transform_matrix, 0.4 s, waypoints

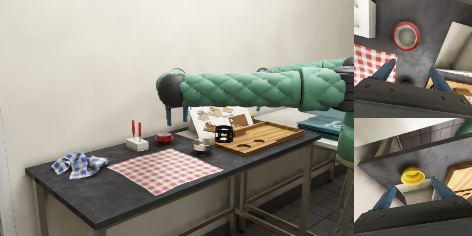R 933 -381 79, 1 48 -88, -100 0 -1, 92. L 888 236 118, -1 0 -100, -1 -100 0, 89. Base. Camera -408 1362 583, 73 -63 -25, -66 -75 -1
right matrix: 0.002 -1.000 0.007 0.933 -0.876 0.002 0.482 -0.381 -0.482 -0.007 -0.876 0.079; gripper: 0.092
left matrix: 1.000 -0.008 -0.005 0.888 -0.008 -1.000 0.000 0.236 -0.005 0.000 -1.000 0.118; gripper: 0.089
base: 0.000 0.000 0.000

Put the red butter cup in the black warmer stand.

right matrix: 0.002 -1.000 0.007 0.933 -0.876 0.002 0.482 -0.381 -0.482 -0.007 -0.876 0.078
left matrix: 1.000 -0.008 0.001 0.946 -0.008 -1.000 0.004 0.268 0.001 -0.004 -1.000 0.093
